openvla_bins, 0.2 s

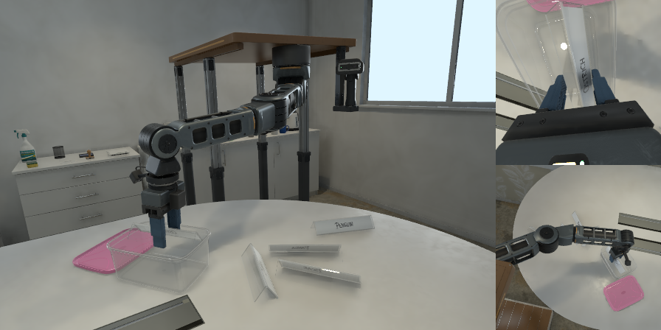R -186 164 712, 0 96 27, 36 -25 90, 47. Camera 408, -4 -97 -24

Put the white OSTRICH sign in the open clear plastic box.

130 150 133 128 128 128 101
